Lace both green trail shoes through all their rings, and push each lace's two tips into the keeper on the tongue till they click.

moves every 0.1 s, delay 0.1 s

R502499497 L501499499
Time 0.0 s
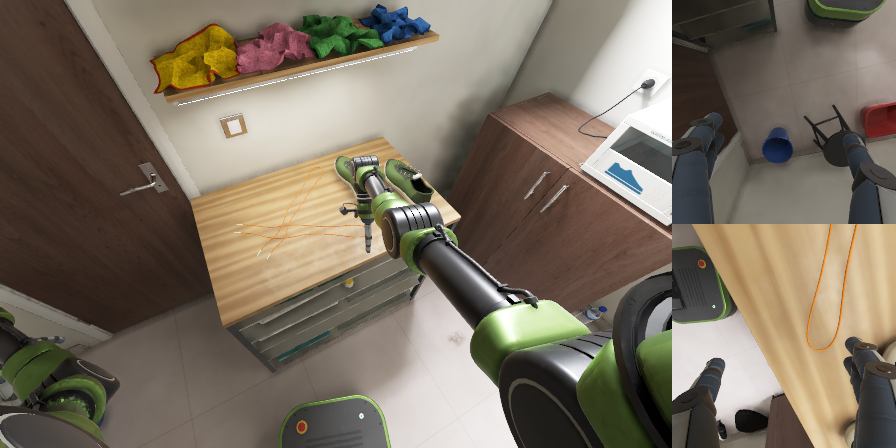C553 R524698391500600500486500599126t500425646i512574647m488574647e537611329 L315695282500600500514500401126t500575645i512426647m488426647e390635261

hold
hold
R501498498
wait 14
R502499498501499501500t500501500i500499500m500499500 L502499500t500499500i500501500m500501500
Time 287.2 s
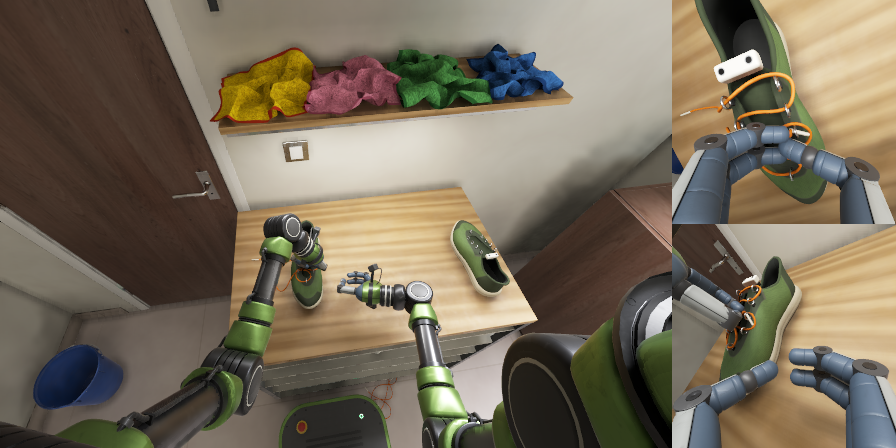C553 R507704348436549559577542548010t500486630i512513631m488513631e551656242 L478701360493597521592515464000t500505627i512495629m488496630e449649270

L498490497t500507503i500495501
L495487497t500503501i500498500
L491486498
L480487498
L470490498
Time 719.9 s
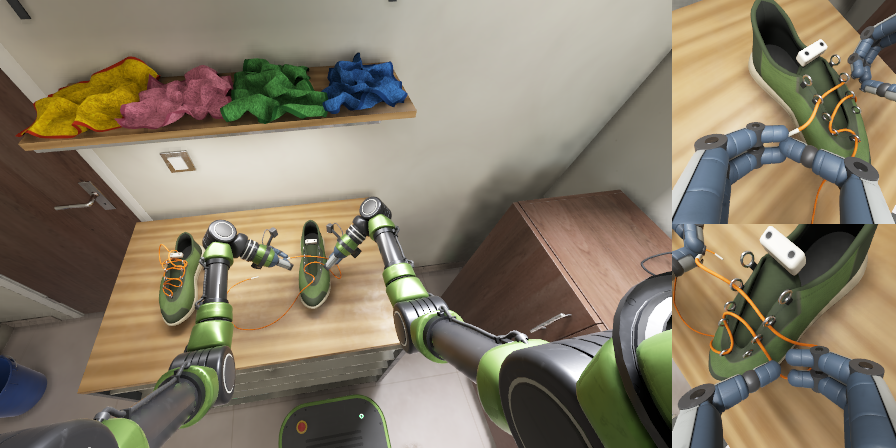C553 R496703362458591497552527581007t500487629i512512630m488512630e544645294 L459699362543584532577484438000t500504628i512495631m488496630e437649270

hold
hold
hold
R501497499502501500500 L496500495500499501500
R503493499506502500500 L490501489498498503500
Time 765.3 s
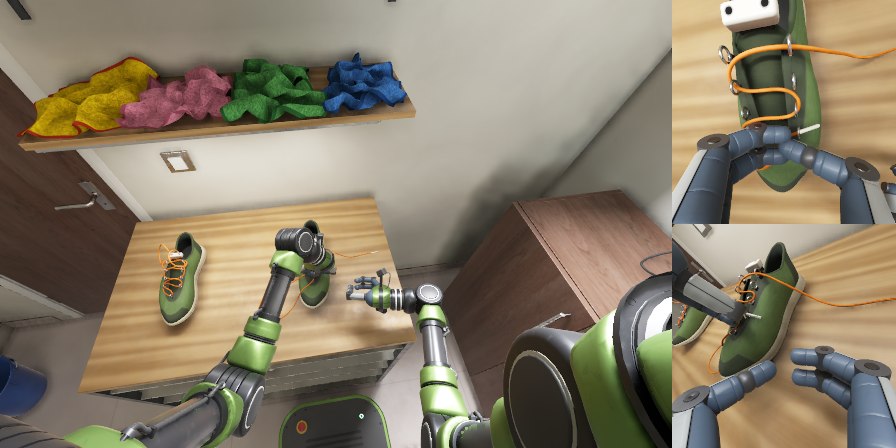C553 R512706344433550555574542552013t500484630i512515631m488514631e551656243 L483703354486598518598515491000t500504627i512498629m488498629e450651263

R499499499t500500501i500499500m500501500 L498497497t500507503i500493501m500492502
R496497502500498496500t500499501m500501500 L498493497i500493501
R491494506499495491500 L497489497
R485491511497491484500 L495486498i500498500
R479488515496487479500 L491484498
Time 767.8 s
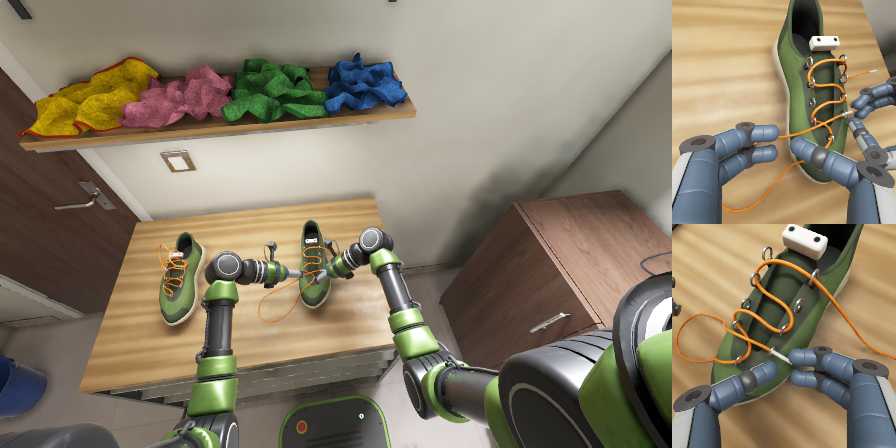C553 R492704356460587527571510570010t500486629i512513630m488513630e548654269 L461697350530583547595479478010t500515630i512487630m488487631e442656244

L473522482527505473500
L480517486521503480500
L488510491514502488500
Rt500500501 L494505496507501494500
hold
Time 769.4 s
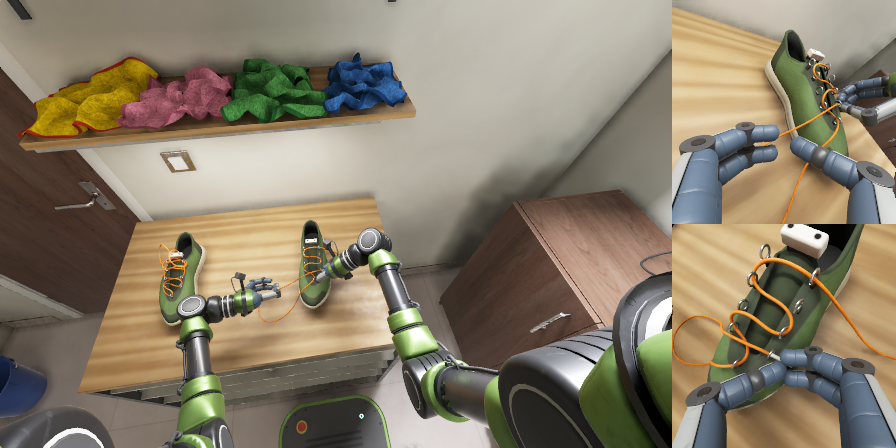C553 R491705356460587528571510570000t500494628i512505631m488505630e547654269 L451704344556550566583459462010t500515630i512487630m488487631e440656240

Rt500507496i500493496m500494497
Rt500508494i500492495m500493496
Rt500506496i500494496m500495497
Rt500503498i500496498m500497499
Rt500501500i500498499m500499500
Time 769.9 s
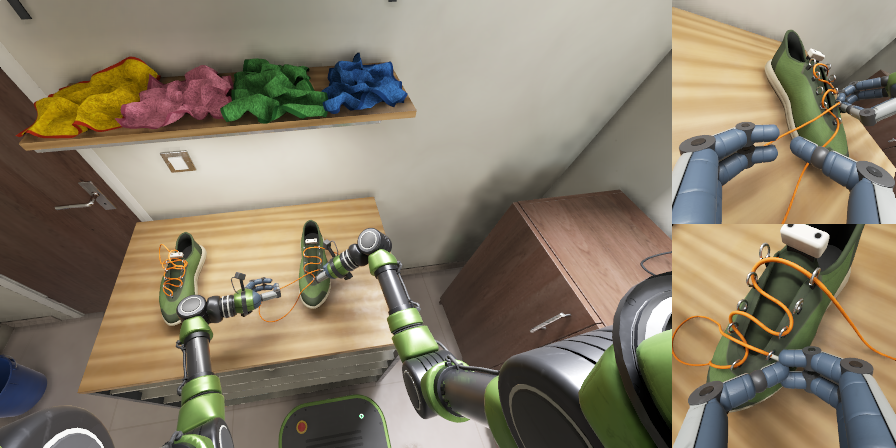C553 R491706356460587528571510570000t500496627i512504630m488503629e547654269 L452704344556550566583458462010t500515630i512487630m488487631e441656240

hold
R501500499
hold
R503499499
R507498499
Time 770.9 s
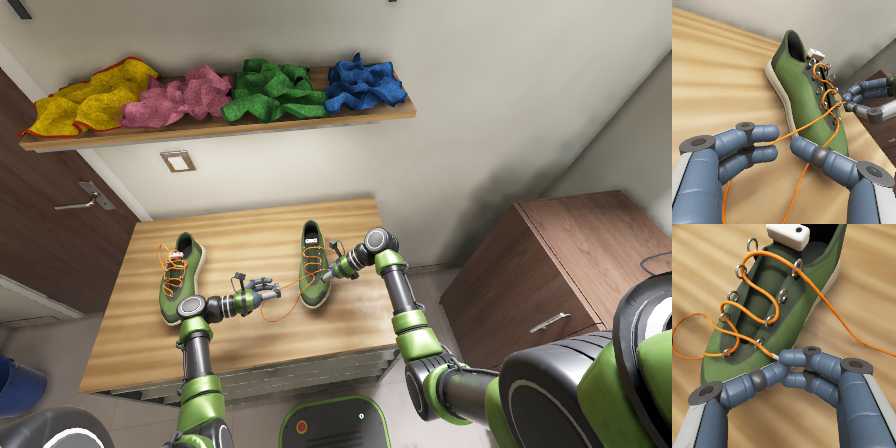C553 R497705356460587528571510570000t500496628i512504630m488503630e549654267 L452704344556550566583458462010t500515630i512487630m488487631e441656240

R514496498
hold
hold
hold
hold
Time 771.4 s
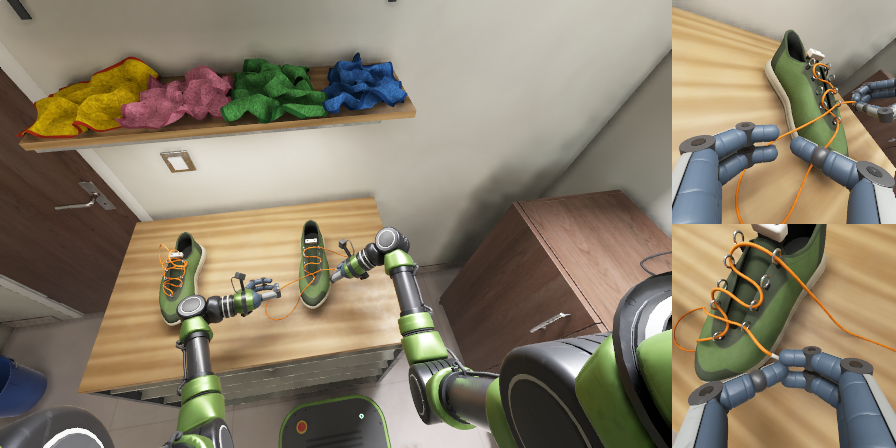C553 R502703355460587528571510570000t500496628i512504630m488503630e550655266 L451704344556550566583458462010t500515630i512487630m488487631e441656240

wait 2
R511500496500501498500
R523500492499501495500
R542501487499502492500
R557501483499503488500
R570502479500504485500
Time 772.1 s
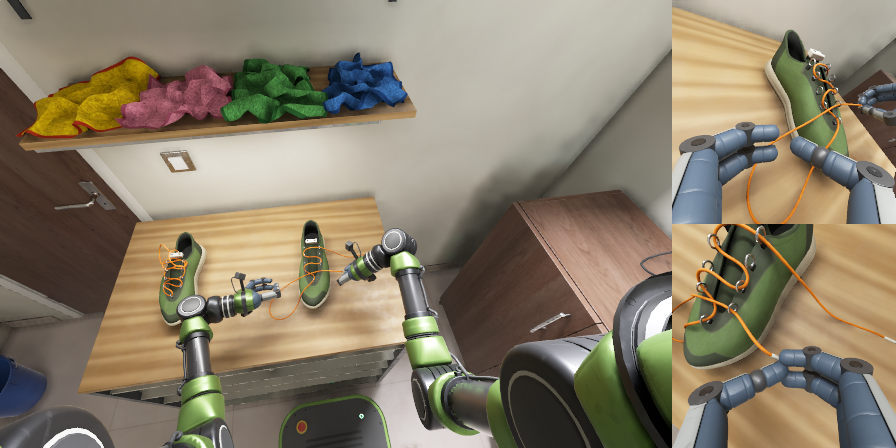C553 R511704353465589528572506569000t500496628i512504630m488503630e551655264 L452704344556550566583458462010t500515630i512487630m488487631e441656240

R578503476501505483500
R582503475503506482500
R584503475505506481500
R585503474506506480500
R585504474507506480500
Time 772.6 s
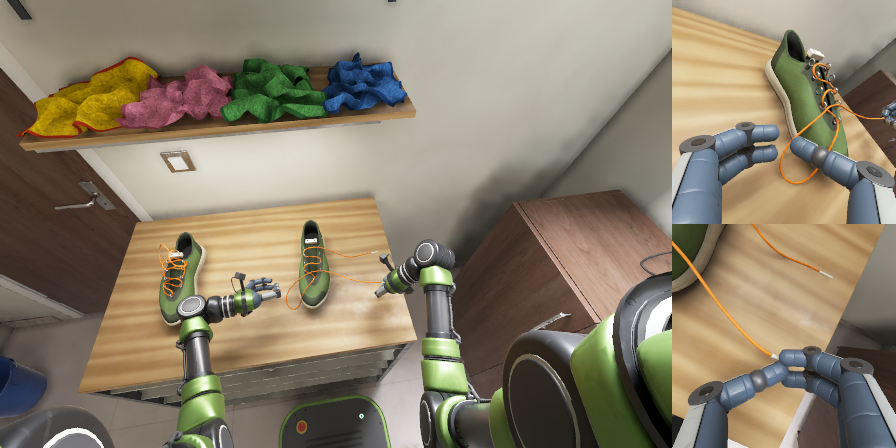C553 R543705344489594533576487563000t500496628i512504630m488503630e552656252 L451704344556550566583459462010t500515630i512487630m488487631e440656240

R585504474506506481500
R586504474504506482500
R586503474502506482500
R585503475500505483500
R581504476499505484500
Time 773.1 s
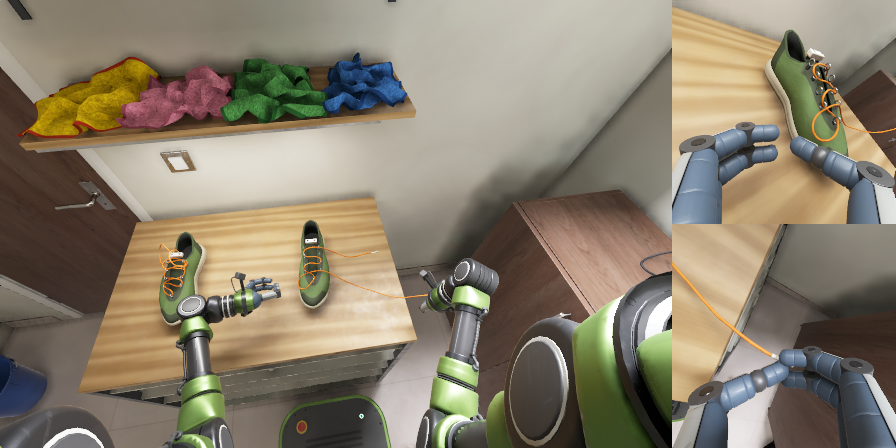C553 R578707334514591539575464556000t500496628i512504630m488503630e549656243 L451704345556550566583459462010t500515630i512487630m488487631e440656240

R576504478499505486500
R563503481499504488500
R547502485499502490500
R523501494498496493500
R501502502496488494500
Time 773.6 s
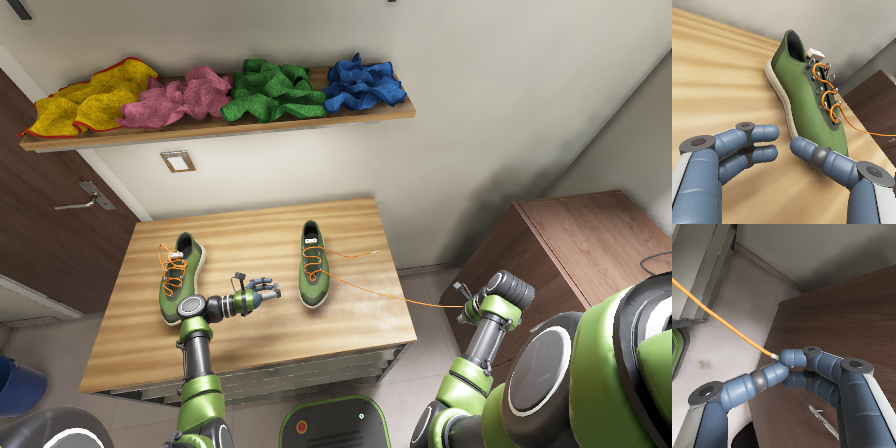C553 R604708326531588537571453553000t500496628i512504630m488503630e548656246 L451704345556550566583459462010t500515630i512487630m488487631e440656240

R480503510493477493500
R465505516491468491500
R455506521490460489500
R449506523490455488500
R446507524489451487500
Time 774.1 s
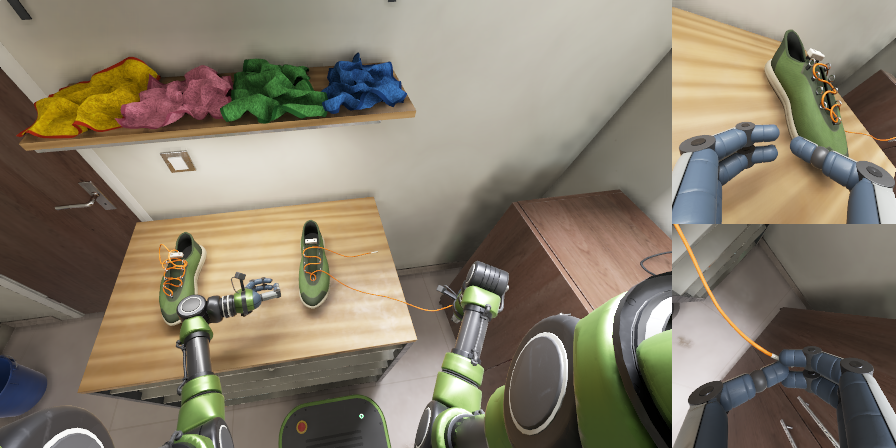C553 R594710332527588539540453579000t500496628i512504630m488503630e549656246 L451704345556550566583459462010t500515630i512487630m488487631e440656240

R445507525488450487500
R445507525487450487500
R445506526487450488500
R446506526485450489500
R446506526483450490500
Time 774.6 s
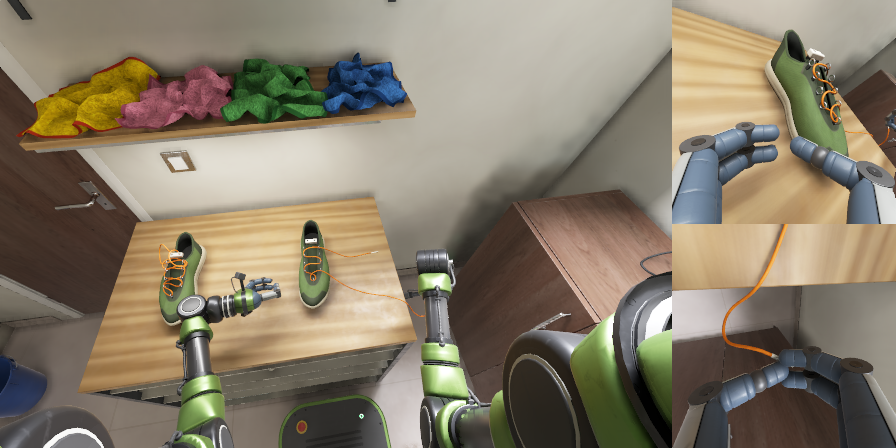C553 R572713342516591538470468590000t500496628i512504630m488503630e552656250 L451704344556550566583459462010t500515630i512487630m488487631e440656240

R447507525480450491500
R447506525478450492500
R447506525477451494500
R447506524477451495500
R445506523480451497500
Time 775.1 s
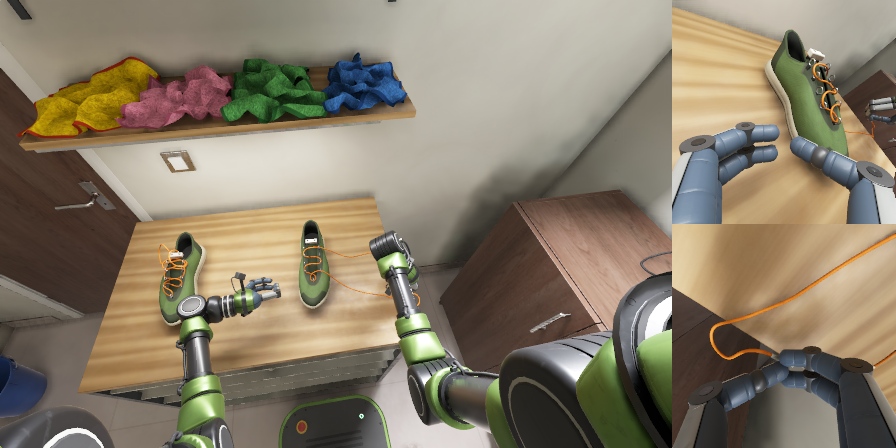C553 R550716353506598517415496553000t500496628i512504630m488503630e549655266 L451704344556550566583459462010t500515630i512487630m488487631e441656240

R442507521484451500500
R438508519489451501500
R436508516493453502500
R441509513497459502500
R450510510498468502500
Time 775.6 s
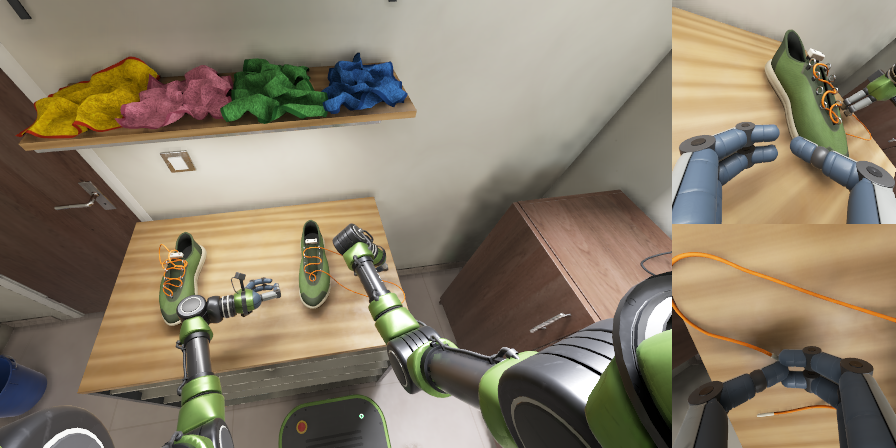C553 R526720361502600500401502488000t500496628i512504630m488503630e541651279 L452704344556550566583459462010t500515630i512487630m488487631e441656239

R464511508500480502500
R475511505500489502500
R486508503
hold
hold
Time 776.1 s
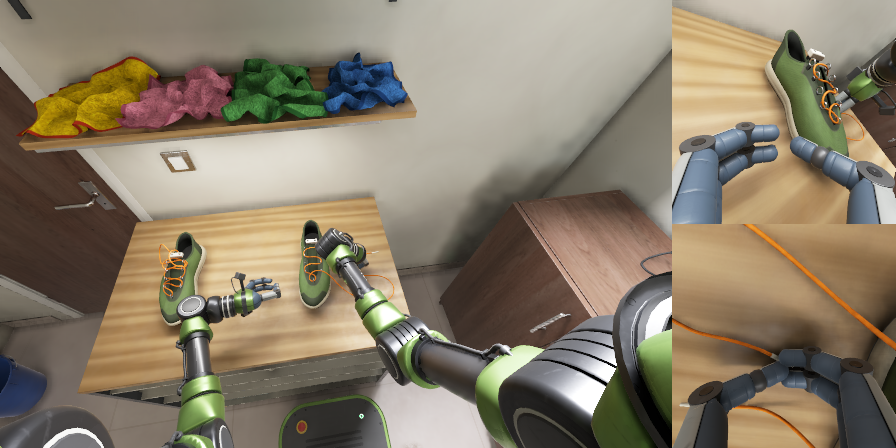C553 R513724364501600500407500464000t500496628i512504630m488503630e536649283 L452704344556550566583458462010t500515630i512487630m488487631e441656239

hold
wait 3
Rt500501500i500498499m500500499
Rt500496501i500503500m500504500
Rt500491502i500509500m500509501
Rt500489502i500510500m500510501
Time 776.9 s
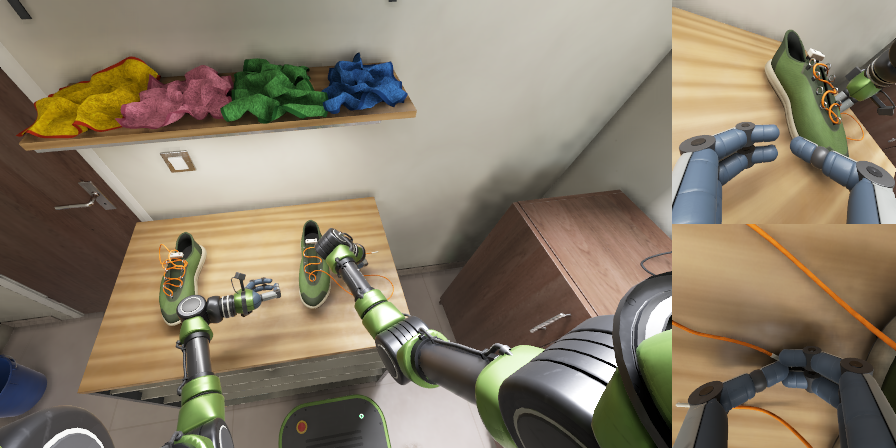C553 R513724364500600500407500464000t500495628i512505631m488505630e535649283 L452704344556550566583458462010t500515630i512487630m488487631e441656239

hold
Rt500496500
Rt500498500
hold
hold
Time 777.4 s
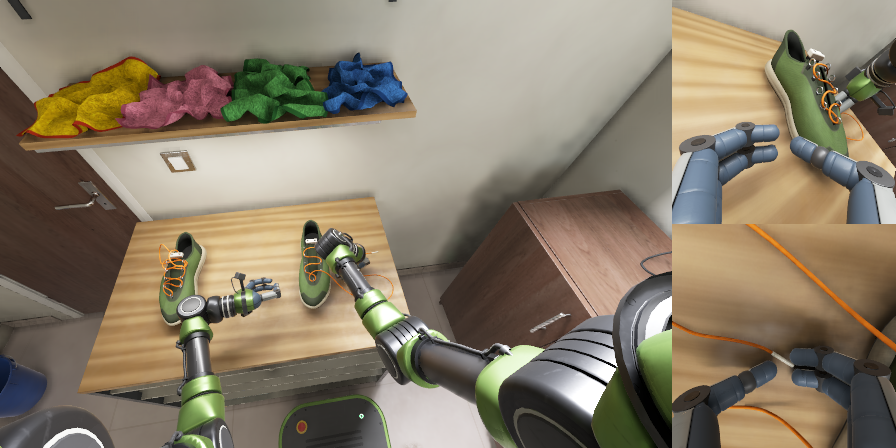C553 R513724364500600500407500464013t500484629i512514631m488514631e535649283 L452704344556550566583458462010t500515630i512487630m488487631e441656240

hold
R501496499
R501490499
R501486499501505499500
R502485499502513499500
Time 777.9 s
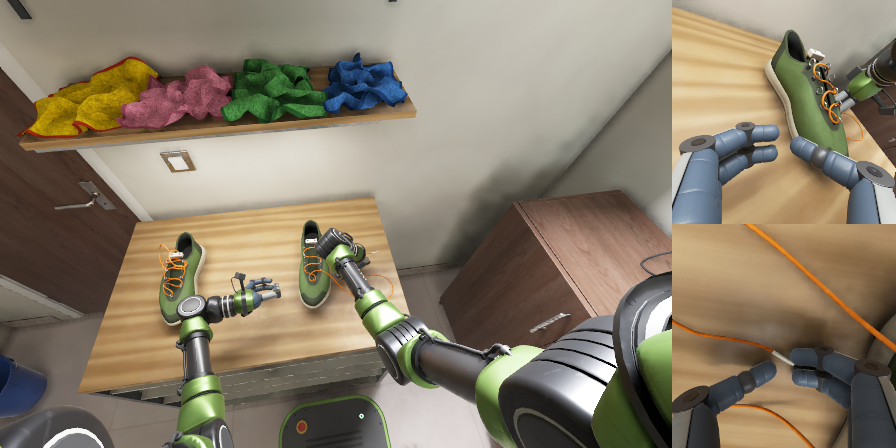C553 R513723364500600500407500464013t500484629i512514631m488514631e536649283 L452704344556550566583458462010t500515630i512487630m488487631e441656239

R503487498503523499500
R504489497504532499500
R505492496506541500500
R507494495509548503500
R508495494512552508500
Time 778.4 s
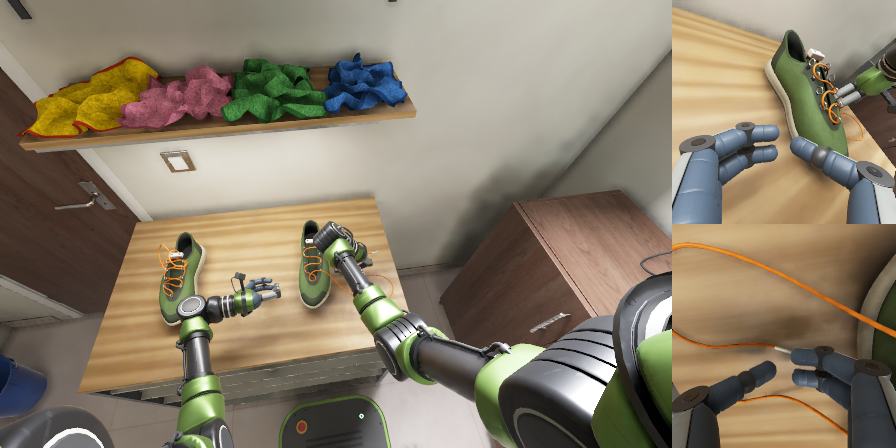C553 R514718364502600504400502496013t500484629i512514631m488514631e535648285 L452704344556550566583458462010t500515630i512487630m488487631e441656240

R510495494516553514500
R510496493517553518500
R510496494516554521500
R509496494512554522500
R509495495507555522500
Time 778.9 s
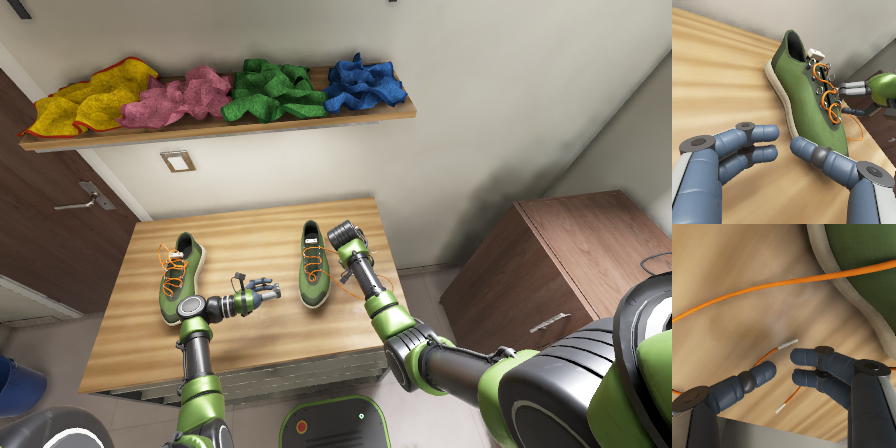C553 R517717362494596526425478562013t500484629i512515631m488514631e540651279 L452704344556550566583458462010t500515630i512487630m488487631e441656239

R509495495501556522500
R509495495496556521500
R508495496491556519500
R508496496486555517500
R508495497481555515500
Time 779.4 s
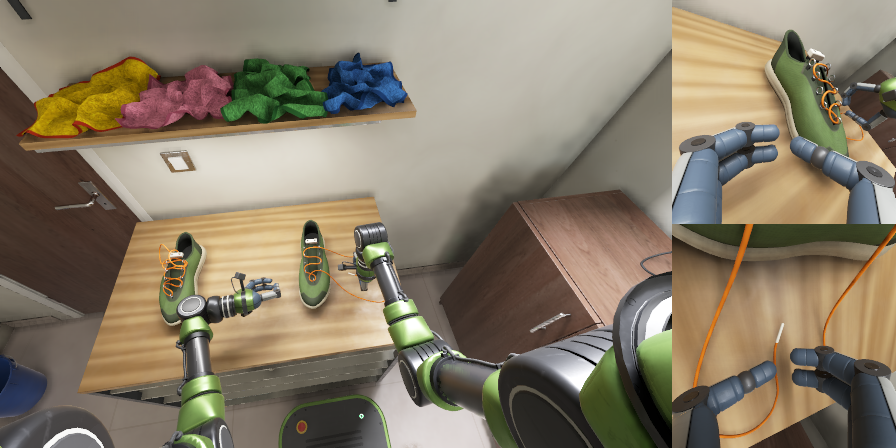C553 R520715361491593535499464593013t500484629i512515631m488514631e546653274 L452704344556550566583458462010t500515630i512487630m488487631e441656240

R508495497476554512500
R507495498474553508500
R507495498473553505500
R506495497478552502500
R506496496485550499500
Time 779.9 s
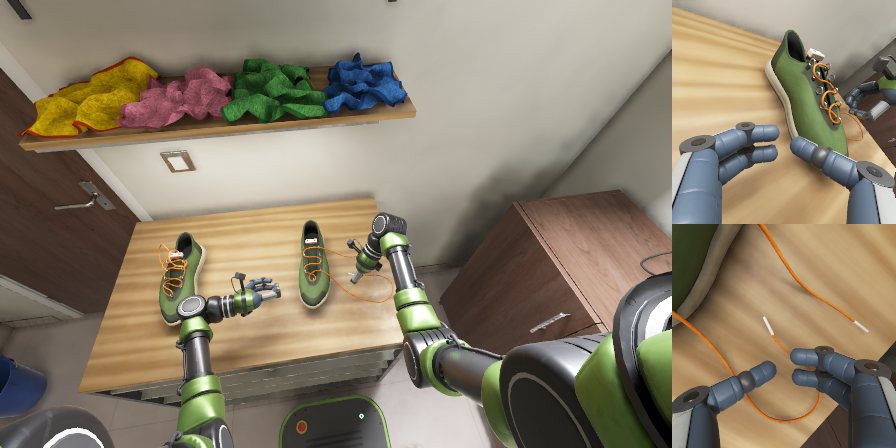C553 R523714360495599511569496572013t500484629i512515631m488514631e548651281 L451704344556550566583459462010t500515630i512487630m488487631e441656240

R505496496493544497500
R504497496498535497500
R503497496500524498500
hold
R501499499500506500500
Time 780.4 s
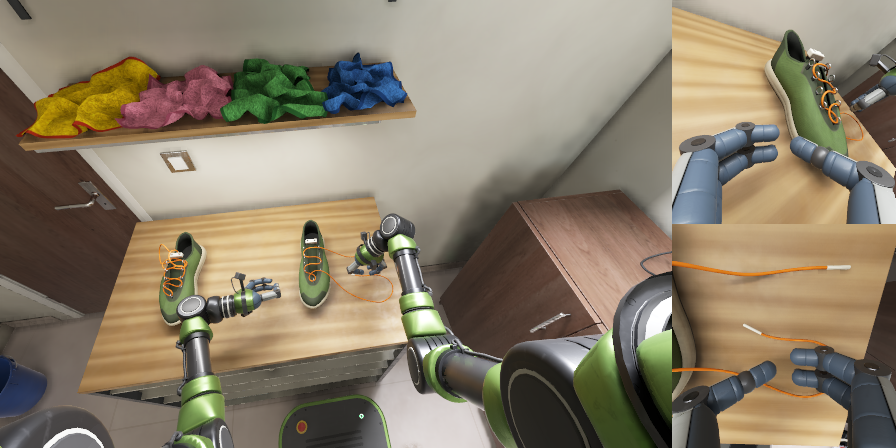C553 R525712358499600500597501523013t500484629i512515631m488514631e550652277 L451704344556550566583459462010t500515630i512487630m488487631e441656240

hold
hold
hold
R497507500500495499500t500503500i500497500m500497500
R493516501500490499500t500503499i500498499m500498499
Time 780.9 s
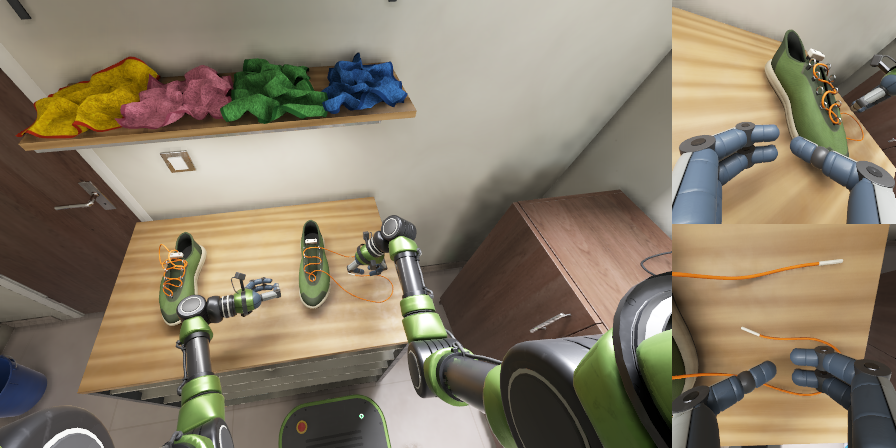C553 R525712358499600499598501517013t500484629i512515631m488514631e550653275 L451704344556550566583459462010t500515630i512487630m488487631e441656239

R489523503500486500500t500502500i500498500m500498500
R489526504501485500500t500503498i500497499m500497499
R491523503501489500500t500500501i500500501m500500501
R495518501m500500501
R498514499500497500500t500499501i500501500m500501500
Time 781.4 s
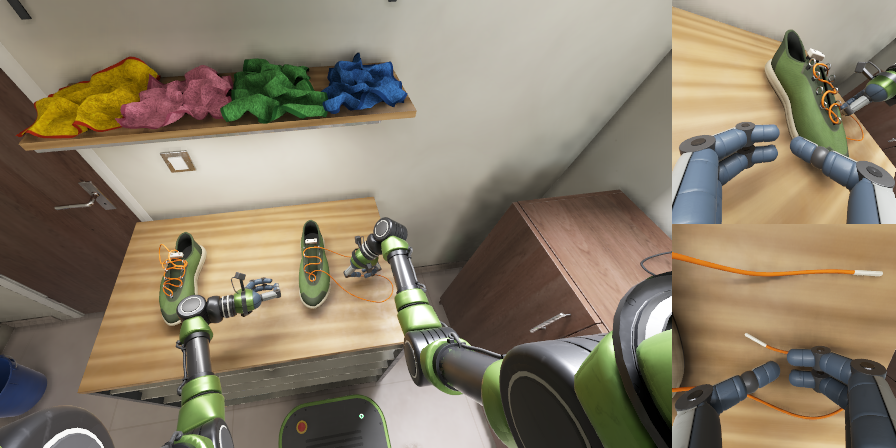C553 R522721360500600500594500533007t500488629i512511630m488511630e549651281 L452704344556550566583459462010t500515630i512487630m488487631e441656239

R500511499
R500507499
hold
hold
hold
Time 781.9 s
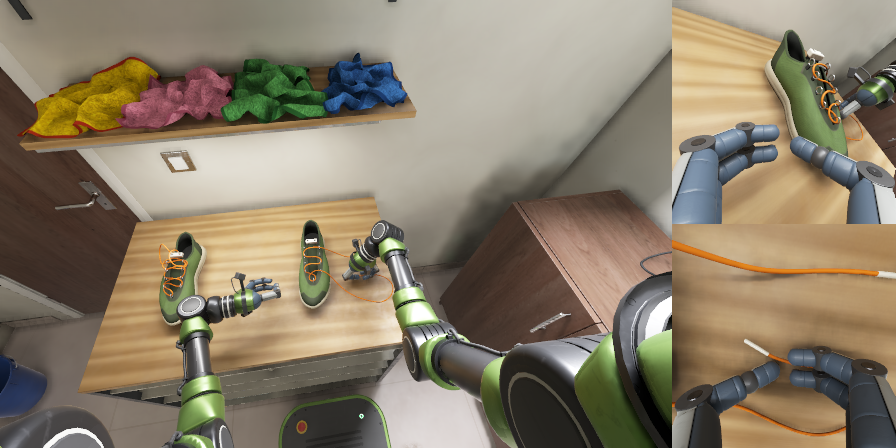C553 R521725360500600500593500536008t500487628i512512630m488512630e548650283 L452704344556550566583459462010t500515630i512487630m488487631e441656240

Rt500502501i500496500m500496500
Rt500503501i500495500m500495500
hold
Rt500503501i500495500m500495500
Rt500503501i500496500m500496500
hold
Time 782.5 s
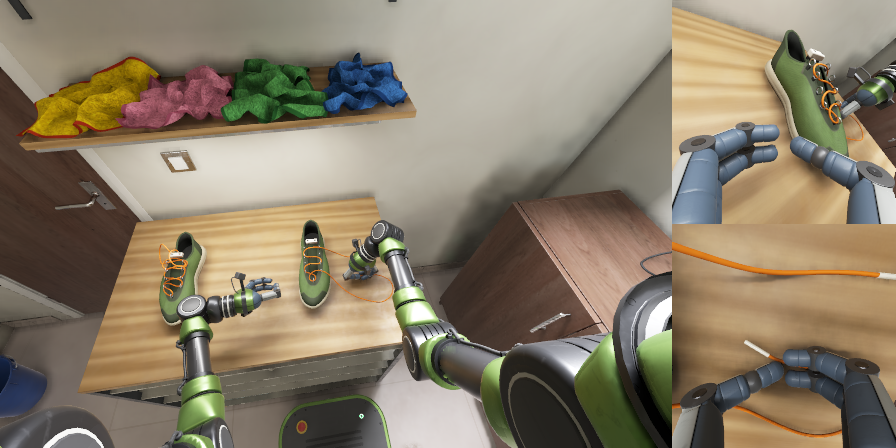C553 R521725360500600500593500536000t500491628i512507630m488507630e548650283 L452704344556550566583459462010t500515630i512487630m488487631e441656240

Rt500500501
Rt500504498i500496498m500496498
Rt500508495i500493496m500492496
Rt500509494i500492495m500492495
Rt500508495m500493496
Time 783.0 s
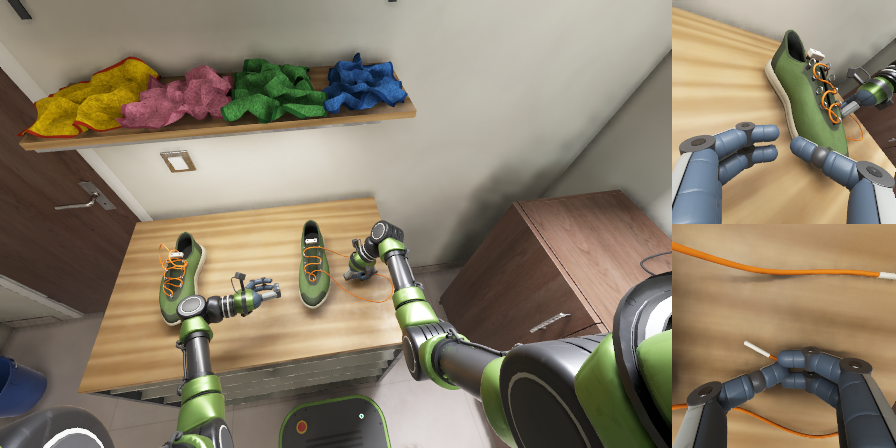C553 R521725360500600500593500536000t500496627i512503629m488502629e548650283 L452704344556550566583459462010t500515630i512487630m488487631e441656240

R501501498i500493496
hold
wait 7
R501496498
R501491498
R500482499501500501500
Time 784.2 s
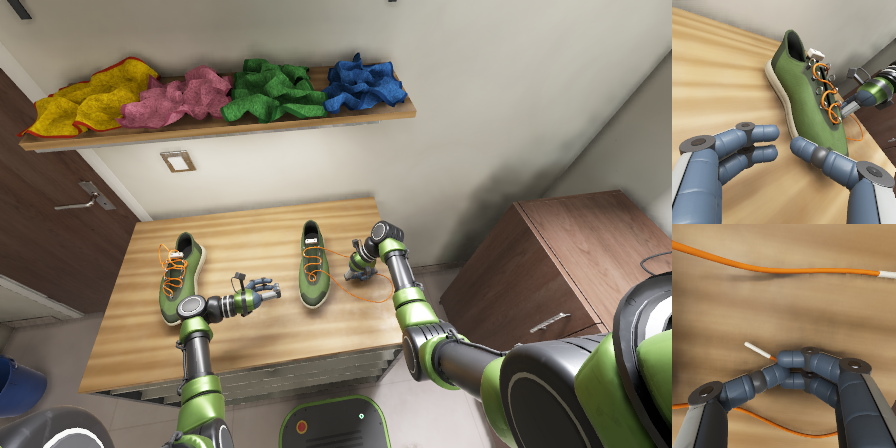C553 R521725360500600500593500536000t500496626i512502629m488502629e548650282 L452704344556550566583459462010t500515630i512487630m488487631e441656239

R499473499
R499459498502499502500
R498446498503498503500
R496436497505497504500
R491431496506496505500
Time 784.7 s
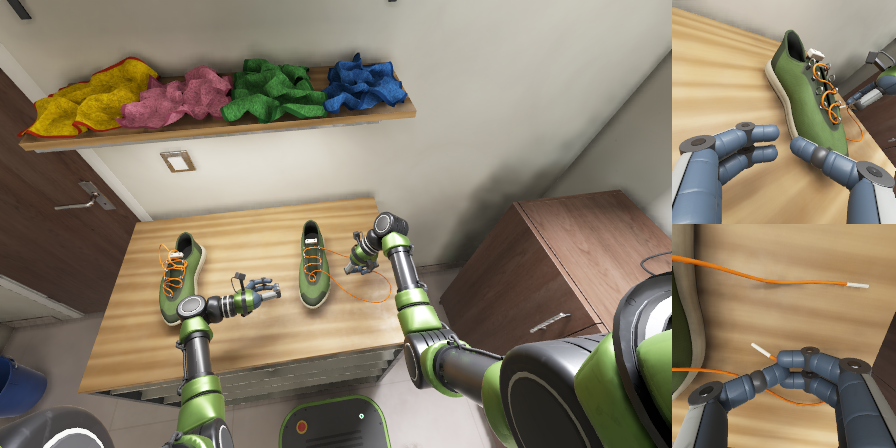C553 R521710360498600503593501537000t500496626i512502629m488502629e549651279 L452704344556550566583458462010t500515630i512487630m488487631e441656239

R478436495507495506500
R462446494508495507500
R447465494510494508500
R438482494510494508500
R439496497508495507500
